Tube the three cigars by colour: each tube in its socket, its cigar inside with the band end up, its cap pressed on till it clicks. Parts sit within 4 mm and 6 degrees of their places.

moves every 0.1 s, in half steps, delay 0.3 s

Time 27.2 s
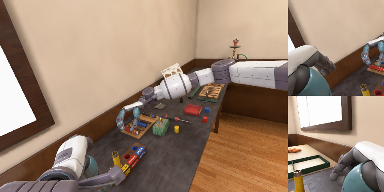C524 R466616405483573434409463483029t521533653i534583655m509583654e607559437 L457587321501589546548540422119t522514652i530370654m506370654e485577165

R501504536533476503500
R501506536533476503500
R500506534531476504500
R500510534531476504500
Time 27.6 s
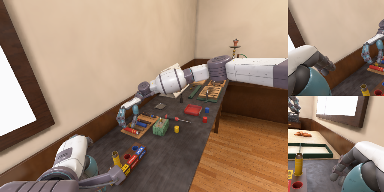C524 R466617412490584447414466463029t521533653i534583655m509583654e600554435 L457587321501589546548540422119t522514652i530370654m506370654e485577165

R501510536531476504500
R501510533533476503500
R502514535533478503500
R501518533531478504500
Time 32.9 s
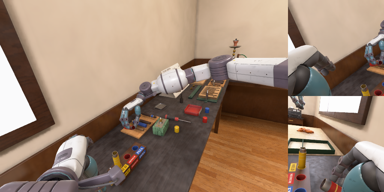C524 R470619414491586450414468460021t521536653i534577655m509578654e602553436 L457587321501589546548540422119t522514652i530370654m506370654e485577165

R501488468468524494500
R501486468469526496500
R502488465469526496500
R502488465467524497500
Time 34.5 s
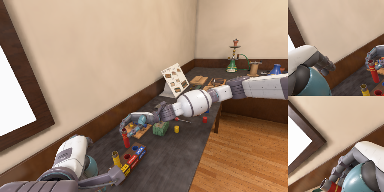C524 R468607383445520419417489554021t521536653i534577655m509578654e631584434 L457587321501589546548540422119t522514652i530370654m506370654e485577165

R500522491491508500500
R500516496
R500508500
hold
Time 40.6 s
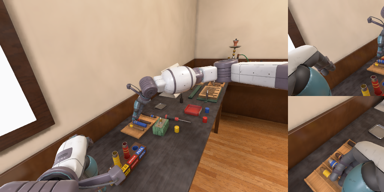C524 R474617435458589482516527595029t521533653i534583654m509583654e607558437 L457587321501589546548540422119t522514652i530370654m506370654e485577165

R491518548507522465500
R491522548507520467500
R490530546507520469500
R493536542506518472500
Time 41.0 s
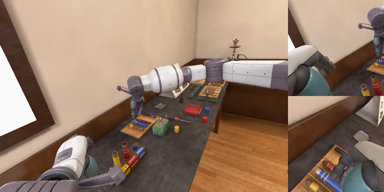C524 R474620445478597490536517592029t521533653i534583654m509583654e591554432 L457587321501589546548540422119t522514652i530370654m506370654e485577165

R495544530505514479500
R496548518504508487500e453518466
R497540508
R499526503504500498500
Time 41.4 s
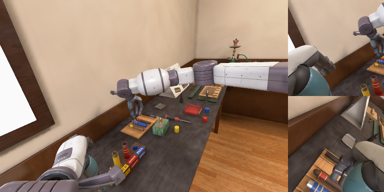C524 R474624454497600494551506586029t521533653i534583654m509583654e574555423 L457587321501589546548540422119t522514652i530370654m506370654e485577165

hold
hold
hold
hold
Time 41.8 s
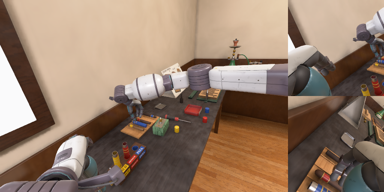C524 R474632458506600496555500583029t521533653i534583654m509583654e568558418 L457587321501589546548540422119t522514652i530370654m506370654e485577165

R493508504
R488516506498502501500
R481522507
R481526507
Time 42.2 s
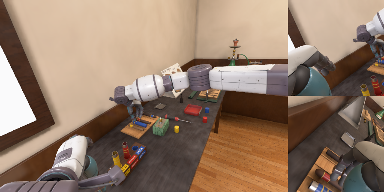C524 R474633458506600497555499584029t521533653i534583654m509583654e567559418 L457587321501589546548540422119t522514652i530370654m506370654e485577165

R487528505
R496528502
R500520500
R501516502
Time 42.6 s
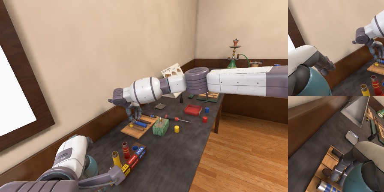C524 R470638459506600496556500583029t521533653i534583654m509583654e563561414 L457587321501589546548540422119t522514652i530370654m506370654e485577165

R500508500
hold
Rt500501500i500499500m500499500
Rt500504500i500496500m500496500
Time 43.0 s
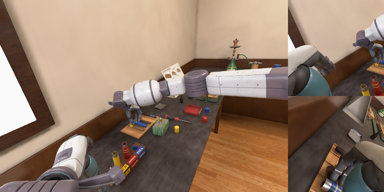C524 R470642460506600496556500583029t521533653i534583654m509583654e561564412 L457587321501589546548540422119t522514652i530370654m506370654e485577165

hold
Rt500504500i500496500m500496500
Rt500499500i500499500m500501500
Rt500503499m500499499
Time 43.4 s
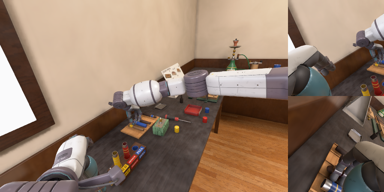C524 R470642459506600496556500583025t522535653i534581654m509580654e561564412 L457587321501589546548540422119t522514652i530370654m506370654e485577165

Rt500508498i499497499m500497499
Rt501512497i499496498m500495498
Ri499495499
Rm500495499
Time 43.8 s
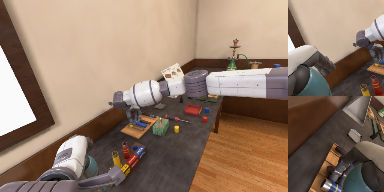C524 R470642459506600496556500583024t522535653i534579655m509580654e562564412 L457587321501589546548540422119t522514652i530370654m506370654e485577165

Rm500495499
hold
hold
hold
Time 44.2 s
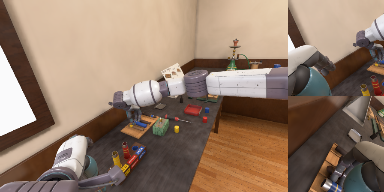C524 R470642459506600496556500583021t522537653i533579655m509579654e562564412 L457587321501589546548540422119t522514652i530370654m506370654e485577165

R500494500
R500486500
R502466495498498505500
R503450485498494510500e543468539
R507440474497486520500e569462559
R509442461496482527500
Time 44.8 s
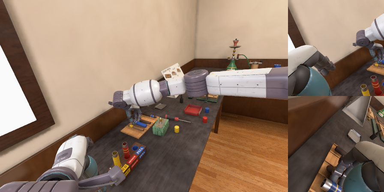C524 R470641459506600496556500583021t522537653i533579655m509579654e562563413 L457587321501589546548540422119t522514652i530370654m506370654e485577165

R514450457493480531500
R510460454493478533500
R510470454493476533500
R510476454493476533500
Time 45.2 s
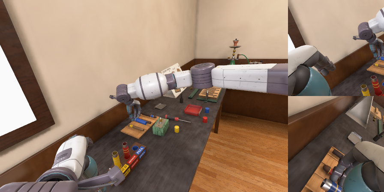C524 R470630454493600495548508587021t522537653i533579655m509579654e575557423 L457587321501589546548540422119t522514652i530370654m506370654e485577165

R510480454493478535500e587504533
R510480454493478535500
R512482453493476533500
R510482454493476533500
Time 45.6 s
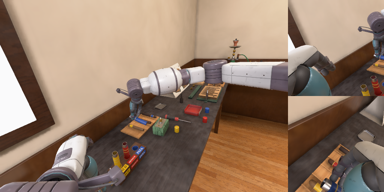C524 R472623444472595489529520593021t522537653i533579655m509579654e594557433 L457587321501589546548540422119t522514652i530370654m506370654e485577165

R510484454493478535500
R508484455493478535500
R508484455493476535500
R508484455493476535500
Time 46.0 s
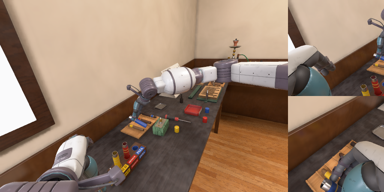C524 R473619435455587480511527596021t522537653i533579655m509579654e611559438 L457587321501589546548540422119t522514652i530370654m506370654e485577165

R508486455493476535500e564518502
R506486456494476537500e559518501
R506486456494478537500
R508488455493478535500
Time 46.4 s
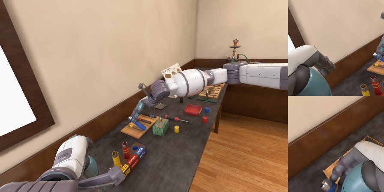C524 R474614424438571467485530594021t522537653i533579655m509579654e625564440 L457587321501589546548540422119t522514652i530370654m506370654e485577165

R506486456495476534500
R505490457495476534500
R505494457493476535500
R505496457493478535500
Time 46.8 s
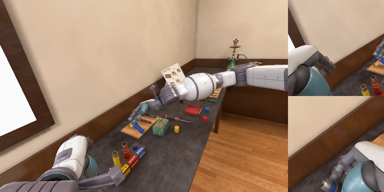C524 R475611416430556456466528590021t522537653i533579655m509579654e636568439 L457587321501589546548540422119t522514652i530370654m506370654e485577165

R505498457493478535500
R502500456493476535500
R503506458493476535500
R503512458495478534500
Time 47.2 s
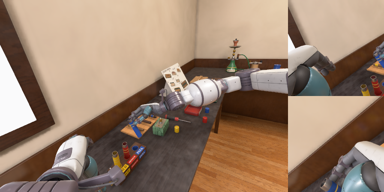C524 R476607404427535440443518580021t522537653i533579655m509579654e643576437 L457587321501589546548540422119t522514652i530370654m506370654e485577165

R503522467496484527500
R501528477497488520500
R499524489497494511500
R498518496
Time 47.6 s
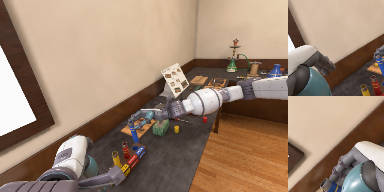C524 R477607396432518429429507570021t522537653i533579655m509579654e645589433 L457587321501589546548540422119t522514652i530370654m506370654e485577165

hold
hold
hold
R500510500501500502500
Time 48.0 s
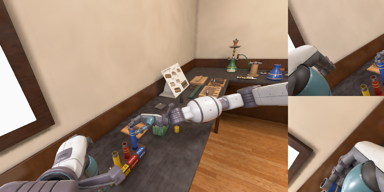C524 R477612392436509424424500565021t522537653i533579655m509579654e645597429 L457587321501589546548540422119t522514652i530370654m506370654e485577165

R500518500
R500522500503500501500
R499516503
Rt501509498m499494497
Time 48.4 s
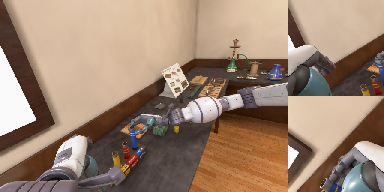C524 R477612392435508424424500565021t522537653i533579655m509579654e645598428 L457587321501589546548540422119t522514652i530370654m506370654e485577165

R500504500
hold
hold
R500510500
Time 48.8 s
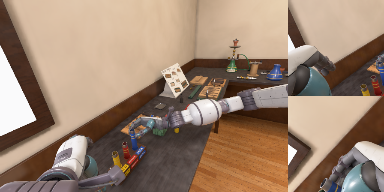C524 R477616392435509424424498565021t522537653i533579655m509579654e645600427 L457587321501589546548540422119t522514652i530370654m506370654e485577165

R500520500m500496499
R500534500
R500538500
R500532500
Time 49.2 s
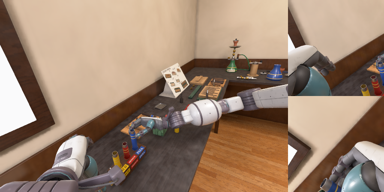C524 R477617392435509424424498565021t522537653i533579655m509578653e645601427 L457587321501589546548540422119t522514652i530370654m506370654e485577165

R500520500501500502500t500508499i500496499
Rt500503500i500499500m500499500
R500504500t500499500i500501500m500501500
hold
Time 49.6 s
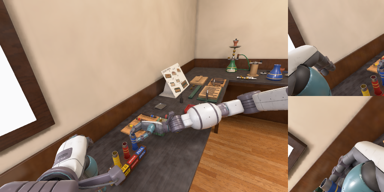C524 R477623392435509424424498565021t522537653i533579655m509578654e645605425 L457587321501589546548540422119t522514652i530370654m506370654e485577165

Ri500501500m500501500
Rt500499500i500501500m500501500
Rt500497500i500503500m500503500
Rt500494500i500506500m500506500
Rt500495500
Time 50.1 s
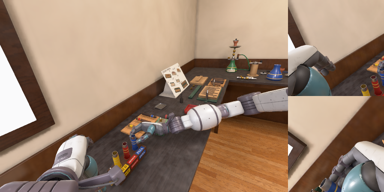C524 R477625392435509424424497565024t522535653i534580655m509579654e645606424 L457587321501589546548540422119t522514652i530370654m506370654e485577165

Rm500504500
hold
hold
hold
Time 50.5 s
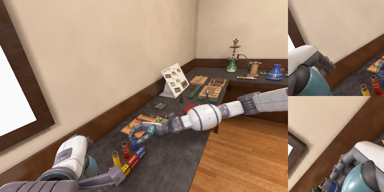C524 R477625392435509424424497565035t521530653i534586655m509585654e645606424 L457587321501589546548540422119t522514652i530370654m506370654e485577165

hold
R504494507
R512488514
R521476527499500498500
R526468536500502496500t500502500i500498500m500499500
R520462539502508490500t500506500i500494500m500496500
R511464535502512483500
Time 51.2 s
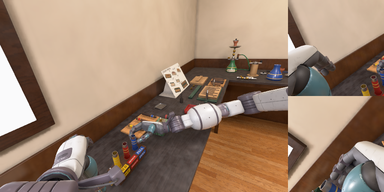C524 R478624393435509424424497565036t521530653i534586655m509586654e646604425 L457587321501589546548540422119t522514652i530370654m506370654e485577165

R501470533504516473500t500501500i500499500m500499500
R493478533504520469500t500503499i500498499m500499499e493416535
R490486532506522468500t499500500i500499500m500499500e483420532
R489492531505524466500t500501500i500498500m500499500
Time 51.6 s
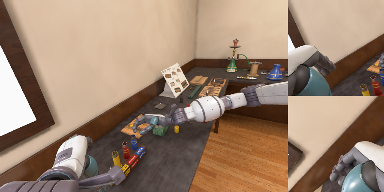C524 R482617401432514428427502569028t522534653i534582655m509583654e651594430 L457587321501589546548540422119t522514652i530370654m506370654e485577165

R489494531505524466500t500504499i500497499m500498500
R487492532507522465500t501510498i499495499m500496499
R487496532507520465500t501510498i499495499m500495499
R486496530507522465500
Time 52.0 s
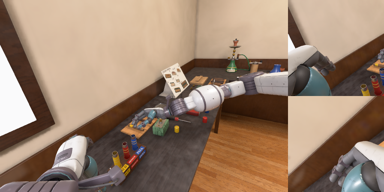C524 R480614408427532440441516579026t521535653i534580655m509582654e648578436 L457587321501589546548540422119t522514652i530370654m506370654e485577165

R486498530505522466500t499493502i501505501m500502501
R486498530505522466500e443464507
R486500530505522466500i501505501
R484498531507522467500
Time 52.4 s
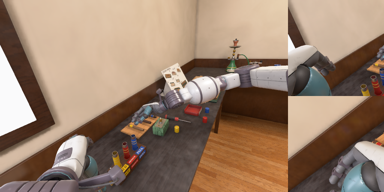C524 R478614416428551453460525588011t522545651i533575653m509577653e640569439 L457587321501589546548540422119t522514652i530370654m506370654e485577165

R482500530507522465500
R481502533505522466500
R481504533505522466500
R481506533505524466500
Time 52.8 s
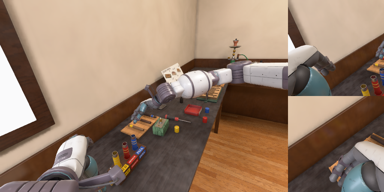C524 R476615422434566464479529593024t521536653i534581655m509580654e628562440 L457587321501589546548540422119t522514652i530370654m506370654e485577165

R481504533507524467500e415474484
R481508533507522467500e413474480
R481506533506522468500
R481512533505522466500
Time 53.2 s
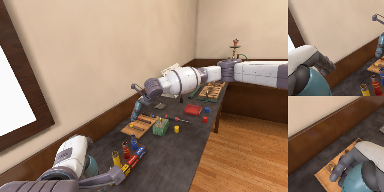C524 R473616430450583477504529596024t521536653i534581655m509581654e612558438 L457587321501589546548540422119t522514652i530370654m506370654e485577165

R479510533505522466500
R479514533507524465500
R479516533507524467500
R478522532506522468500
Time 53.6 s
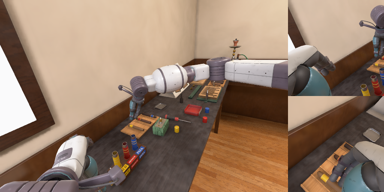C524 R470618437468594487526522594024t521536653i534581655m509581654e595554434 L457587321501589546548540422119t522514652i530370654m506370654e485577165

R481530533506520468500
R482538530506520472500
R486544521505514479500
R493548513505508488500e452520460
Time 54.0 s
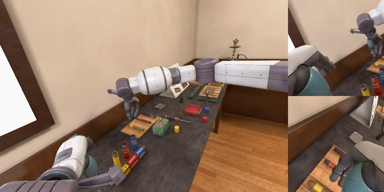C524 R467621445490599494545510589024t521536653i534581655m509581654e575553424 L457587321501589546548540422119t522514652i530370654m506370654e485577165

R497540506
R499526503502502499500
R500514500500500500500
hold
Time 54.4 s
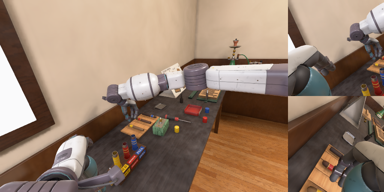C524 R465629449506600496555500583024t521536653i534581655m509581654e560556413 L457587321501589546549540422119t522514652i530370654m506370654e485577165

hold
hold
R495510503
R488520506
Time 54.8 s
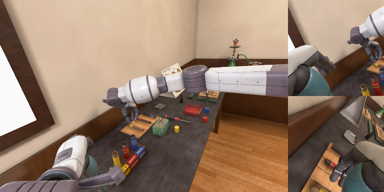C524 R465632450506600496556500583024t521536653i534581655m509581654e559558411 L457587321501589546548540422119t522514652i530370654m506370654e485577165

R481532507
R480534508500500500500
R485532506
R496526505
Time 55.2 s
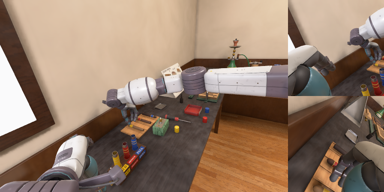C524 R464635450506600496556500583024t521536653i534581655m509581654e557559410 L457587321501589546548540422119t522514652i530370654m506370654e485577165

R505516509
R509508513
R507504514
R506506512
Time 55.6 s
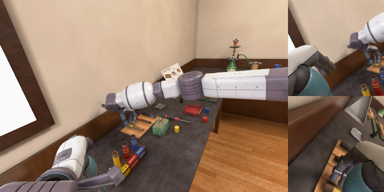C524 R461642452506600496556500583024t521536653i534581655m509581654e553563404 L457587321501589546548540422119t522514652i530370654m506370654e485577165

R504506507
R504506503
R500504500
R500502500
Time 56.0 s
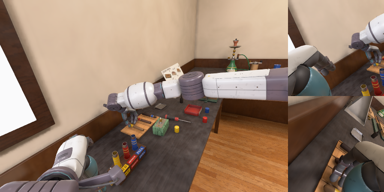C524 R463643454506600496556500583024t521536653i534581655m509581654e554564405 L457587321501589546548540422119t522514652i530370654m506370654e485577165

hold
Rt500503500i500498500m500499500
Rt500506500i500495500m500496500
hold
Rt500505500i500495500m500496500
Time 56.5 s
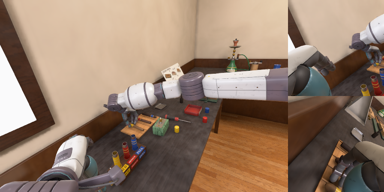C524 R463643454506600496556500583024t521536653i534581655m509581654e554564405 L457587321501589546548540422119t522514652i530370654m506370654e485577165

Rt500499500m500496500
Ri500499500m500496501
Rt501504499i499498499m500500499
Rt501510498i499497499m500500499
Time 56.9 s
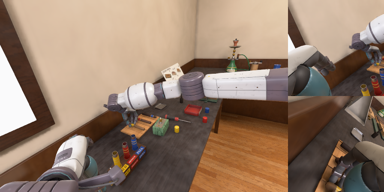C524 R463643454506600496556500583017t521540654i534577655m509577654e554564405 L457587321501589546548540422119t522514652i530370654m506370654e485577165

hold
Rt501507498
Ri500496499m500498499
Rm500497499
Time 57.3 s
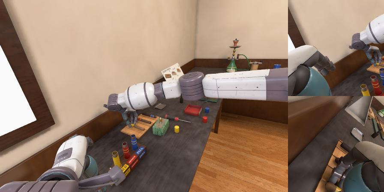C524 R463643455506600496556500583016t521540654i534576655m509575654e554564405 L457587321501589546548540422119t522514652i530370654m506370654e485577165

hold
R500500500
R500494500
R499486498
